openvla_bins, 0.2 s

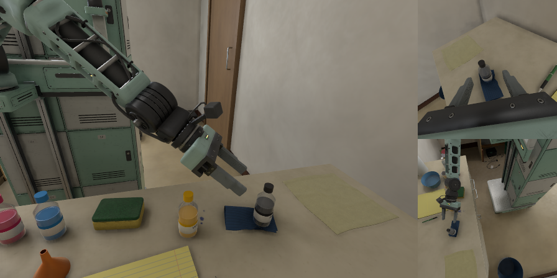R 63 79 421, 77 63 13, -18 40 -90, 66. Camera 1166, 5 -91 -42

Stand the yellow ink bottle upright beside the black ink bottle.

92 129 120 128 128 128 152
